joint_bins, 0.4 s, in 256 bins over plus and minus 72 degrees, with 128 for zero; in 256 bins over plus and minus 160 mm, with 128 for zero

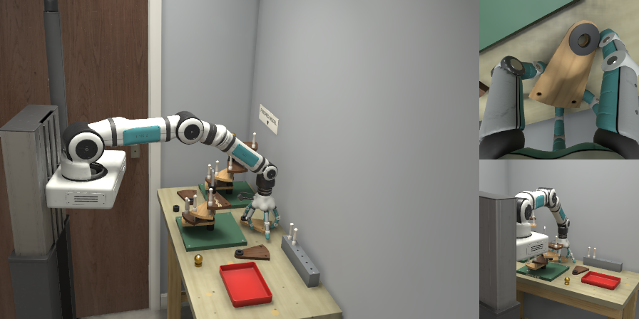R joints -22 80 47 0 53 -4, 714 261 5, 0 0 -100, 90 43 0, 76, tips 0 -45 146, 89 -29 145, 29 39 146, -26 38 146, -97 -31 142. Torso joints 799. Base. Camera 409 -1472 1017, 10 92 -38, 99 -8 7

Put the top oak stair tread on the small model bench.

128 131 125 128 128 128 99 128 128 128 128 128 128 127 128 128 128 128 128 128 128 128 128 128 128 128
